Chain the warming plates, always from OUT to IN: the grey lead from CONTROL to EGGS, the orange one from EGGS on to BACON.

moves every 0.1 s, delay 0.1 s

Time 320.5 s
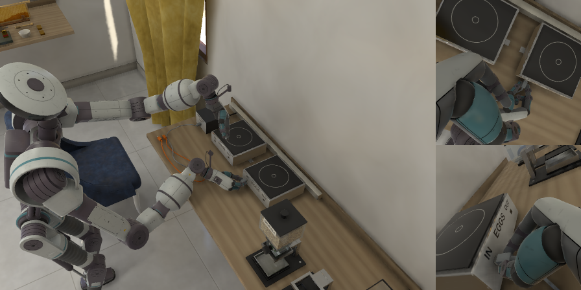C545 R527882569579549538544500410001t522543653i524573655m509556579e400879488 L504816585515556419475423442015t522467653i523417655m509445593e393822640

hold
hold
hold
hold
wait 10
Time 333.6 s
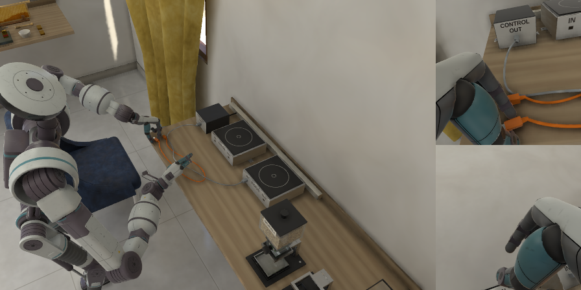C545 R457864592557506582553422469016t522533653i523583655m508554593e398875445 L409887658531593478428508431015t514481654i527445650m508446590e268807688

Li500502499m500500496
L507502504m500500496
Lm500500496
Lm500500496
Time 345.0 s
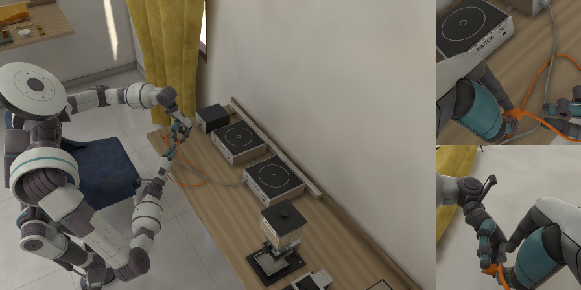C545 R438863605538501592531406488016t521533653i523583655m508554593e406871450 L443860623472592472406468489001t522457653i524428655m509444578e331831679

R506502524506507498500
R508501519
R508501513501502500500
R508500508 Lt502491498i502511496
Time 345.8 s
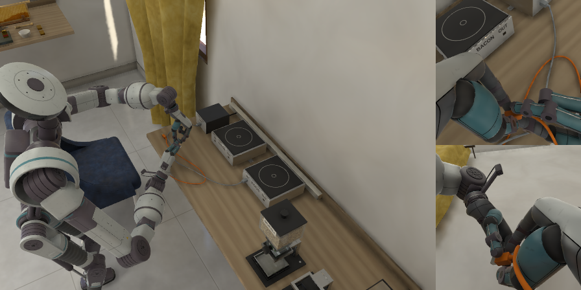C545 R443864616545494589527406480010t522536653i523579655m508554593e405875463 L443860624472592472406468489001t522458653i524428655m509444578e331831679

R500500500t499504500i500494500
Rt499504500i500494500
Rt500505500i500500499
Rt500501500i500497499 Lt502488497i502512496
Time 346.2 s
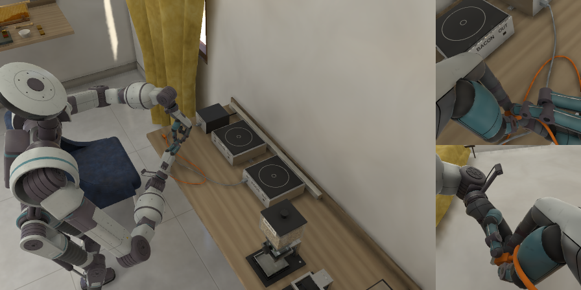C545 R443864616545494589527406480004t521540653i524575656m508554593e405875463 L443860624472592472406468489001t522457653i524428655m509444578e331831679

Rt502514496i503483495m500500498 Lt502487496i502513496
Rt503526490i505470489m500499496 Lt502490497i501510497
Rt504533486i507464484
Rm500500496
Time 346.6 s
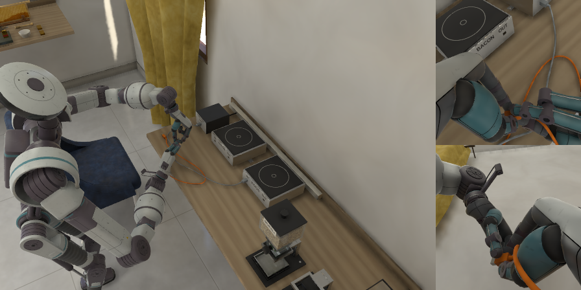C545 R443864616545494589527406480000t521543653i525573655m508554590e405875463 L443860624472592472406468489001t521457653i524428655m509444578e331831679

Rm500500496
Rm500500496
Ri507465484m500500496
hold
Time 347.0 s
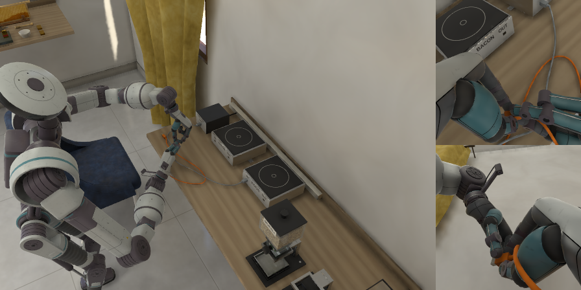C545 R443864616545494589527406480000t521543653i524573655m509554585e405875463 L443860624472592472406468489001t521457653i524428655m509444578e331831679

Rm500500496
hold
Rm500501497
hold
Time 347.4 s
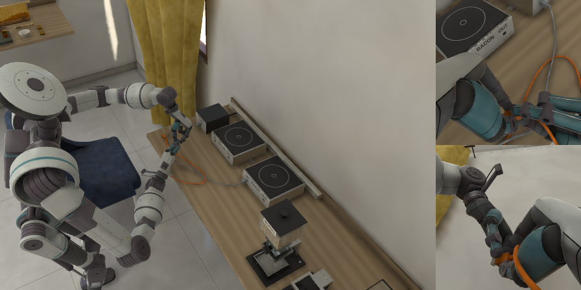C545 R443864616545494589527406480000t521543653i524573655m509554581e405875463 L443860624472592472406468489001t521457653i524428655m509444578e331831679

hold
Rm500501498
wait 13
Lt504490498
hold
hold
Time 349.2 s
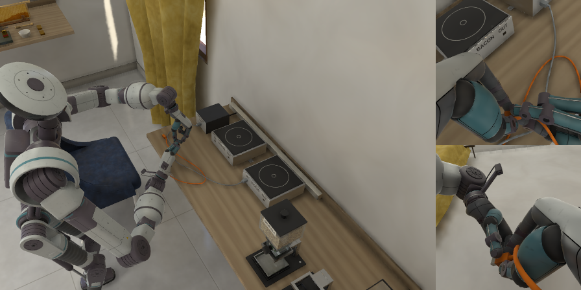C545 R443864616545494589527406480001t521543653i524573655m509556578e405875463 L443860624472592472406468489001t522457653i524428655m509444578e331831679

hold
Lt503492498i501508498
L500499500t501497499i500503499
Lt500501500i500500499
L501498501i500499500
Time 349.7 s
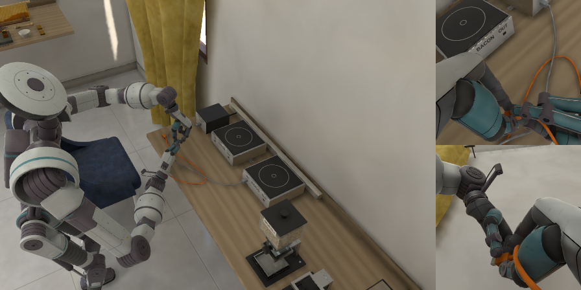C545 R443864616545494589527406480001t521543653i524573655m509556578e405875463 L443860624472592472406468489002t521458653i524427655m509444578e331831679

L502493502t500501500
L504487504t500501500i500499500
L507477507t501503500i500498500
R501499499 L509472508t500506500i499494500m500500502
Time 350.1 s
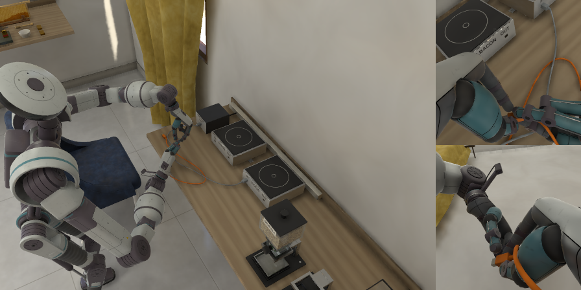C545 R443864616545494589527406480001t520543653i524573655m509556578e405875463 L444856625472592472406468489004t521459654i524426655m509444578e332830679

R508497493501502502500 L509476504t500508500i499492500m500504505
R516494486503504506500 L506486498500501500500m500500507
R526491476504506510500e497501485 L503494494t500503500m500502506
R533488468505507512500 L501497494500501499500m500499508
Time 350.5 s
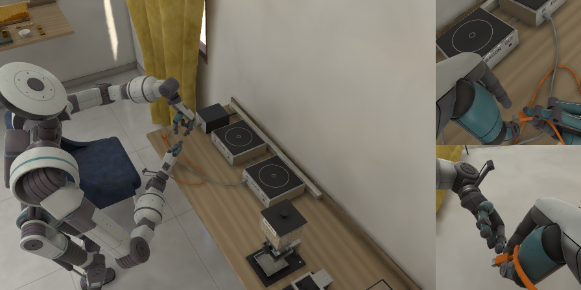C545 R448862611549495587533409475001t520543653i524573655m509556578e404875460 L447848625472592472406468490015t521467654i523417655m509446585e338827679

R538488463506508513500 L501499496
R538489463506508513500 L500500498500501500500m500499506
R538491463506509513500 L500500500
R538492463506509513500e494500484
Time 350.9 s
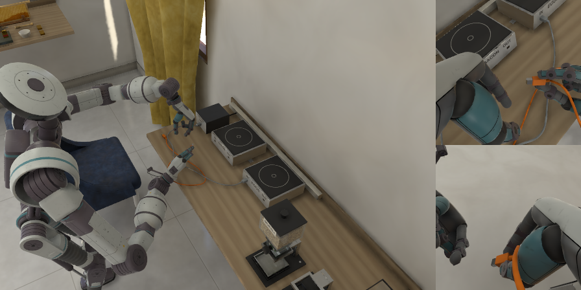C545 R462858598557497582544417466001t520543653i524573655m509556578e402875453 L447847624472592472405469491015t521467654i523417655m509446592e338828679

R538494463506509513500e495499485
R539495462506509513500e496498486
R538497462506509513500e495498487
R539498462506509514500e497498488
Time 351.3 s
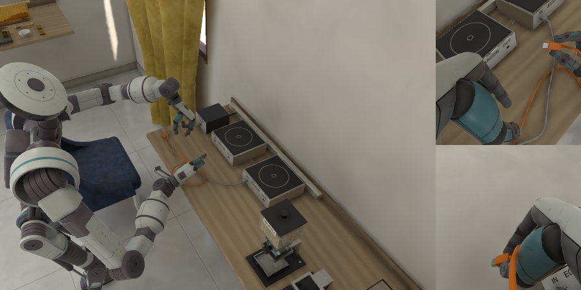C545 R480855581567503574555431453001t519543653i524573655m509556578e400874445 L447847624472592472405469491015t521467654i523417655m509446593e338828679

R539501463505509514500e498498489
R539503463505509514500e499498491
R539504463506509513500e500497492
R539506463506509514500e501497494
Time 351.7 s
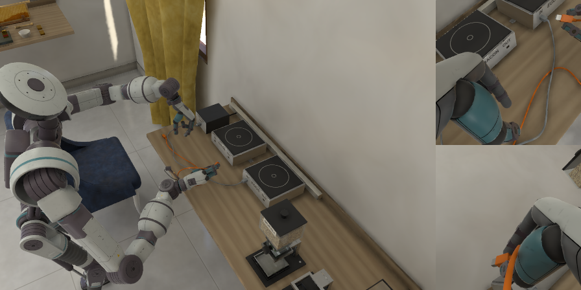C545 R494856568573510567560444443001t519543653i524573655m509556578e400873442 L447847624472592472405469491015t521467654i523417655m509446593e338828679

R539509464506510514500e502497496
R539511465505510514500e503497498
R539514466506510515500e505497500
R540517467506509515500e506497502
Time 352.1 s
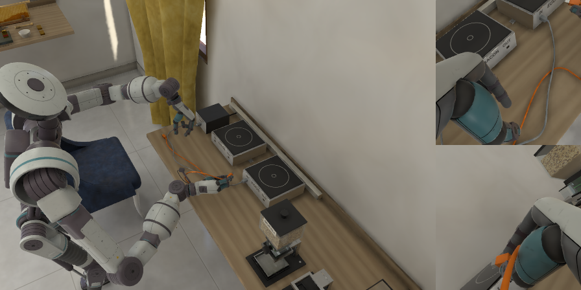C545 R511860553578519559561461431001t519543653i524573655m509556578e401872439 L447847624472592472405469491015t521467654i523417655m509446593e338828679

R539520469506510515500e507497505
R538523471506510516500e508497509
R537528474506510516500e509498512
R536530477506509516500
